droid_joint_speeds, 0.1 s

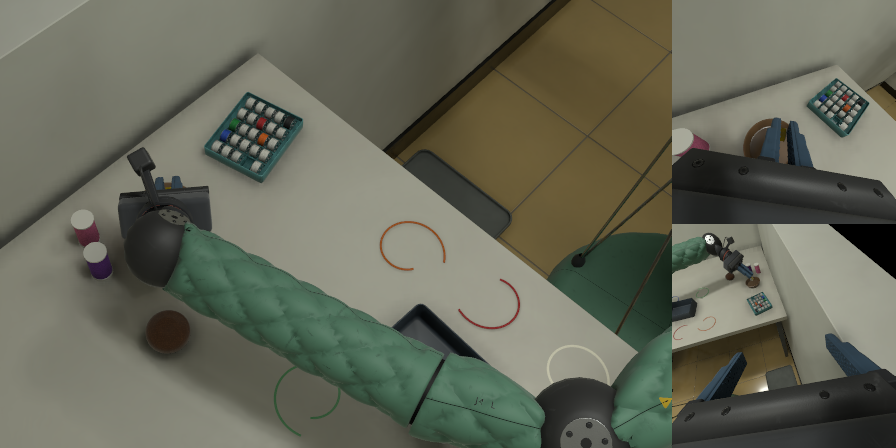R joints 0 37 44 142 -106 102 -10, 495 -497 309, 70 30 -64, 45 -89 8, 110. L joints 64 15 -68 62 107 -62 115, 942 -123 69, -7 -79 -61, -100 9 0, 11. Torso joints 682. Camera 924 560 1135, -16 -47 -87, -97 22 5

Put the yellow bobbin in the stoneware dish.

[0.00, 0.00, 0.00, 0.00, 0.00, 0.00, 0.00, 0.00, -0.04, 0.03, 0.00, -0.01, -0.11, 0.26, 0.21, 0.92, 0.001]
